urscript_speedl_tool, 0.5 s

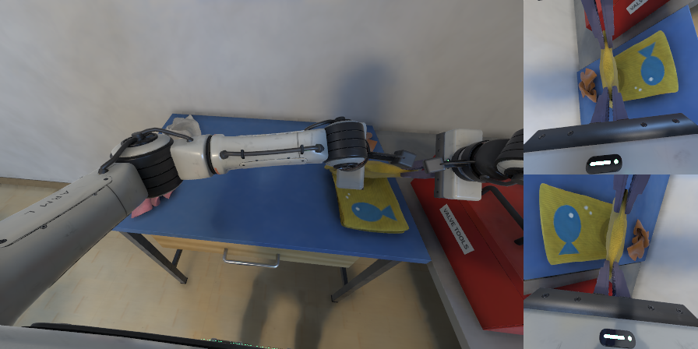R 382 386 350, 7 79 61, 8 -61 79, 7. L 256 383 367, 51 70 50, -8 62 -78, 8. Base. Head 6 49. Camera 1317, 0 75 66, 100 0 0

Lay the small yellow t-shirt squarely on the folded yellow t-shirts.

speedl(in_tool([-0.002, -0.035, -0.007, 0.00, 0.00, 0.00]), a=5) # right
rq_move(244) # right
speedl(in_tool([0.001, 0.033, 0.003, -0.01, 0.00, -0.01]), a=5) # left
rq_move(245) # left
set_base([0.000, 0.000, 0.000])
set_head([0.00, 0.00])
